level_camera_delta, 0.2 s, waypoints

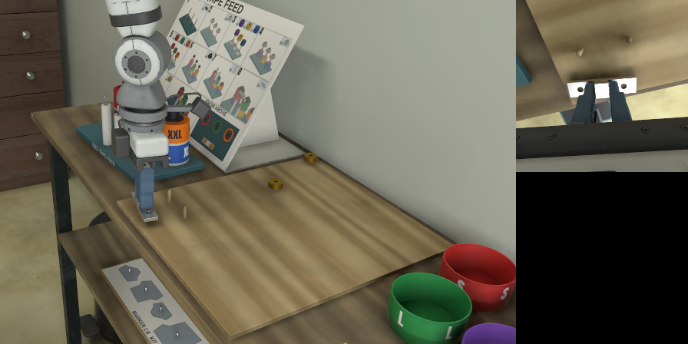R -146 461 806, -1 100 0, 40 0 -92, 17. Camera 1319, 3 45 89, 100 -7 0

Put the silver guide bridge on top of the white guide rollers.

R492465517500496500494
